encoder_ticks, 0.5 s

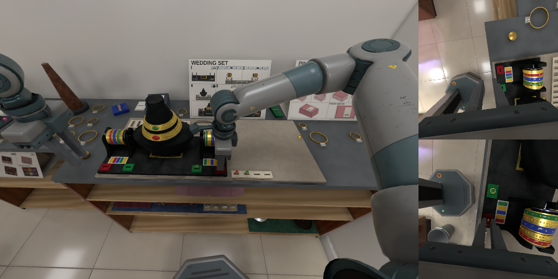R joints 102 28 -107 125 -88 75 12, 467 -85 60, 0 0 -100, 99 -13 0, 12. L joints 100 68 -87 125 -80 98 -40, 468 363 165, 0 0 -100, 99 -13 0, 24. Torso joints 672. Base. Head -6 46. Camera 135 -7 549, 69 -8 -72, -11 -99 0
3205,2367,830,3465,1047,2897,2187,12,3187,2823,1059,3465,1140,3161,1590,24,672,0,0,2048,1977,2569

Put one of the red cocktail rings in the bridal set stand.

3199,2366,826,3464,1040,2895,2188,24,3187,2823,1059,3465,1140,3161,1590,24,672,0,0,2048,1978,2569
